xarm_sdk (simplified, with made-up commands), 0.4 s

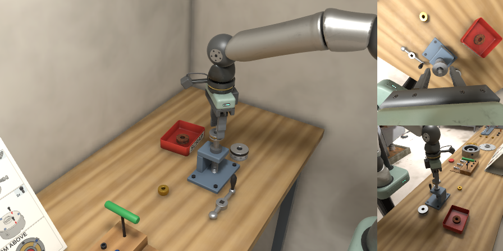R 538 25 164, 0 -1 -100, 71 -70 1, 49. Camera 146 790 747, 44 -70 -56, -84 -55 2
arm.set_servo_cartesian([538.1, 25.0, 163.9, 179.6, 0.1, 45.5])
arm.set_gripper_position(379)

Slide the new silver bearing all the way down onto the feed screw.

arm.set_servo_cartesian([538.0, 24.9, 167.6, 180.0, -0.2, 45.5])
arm.set_gripper_position(170)
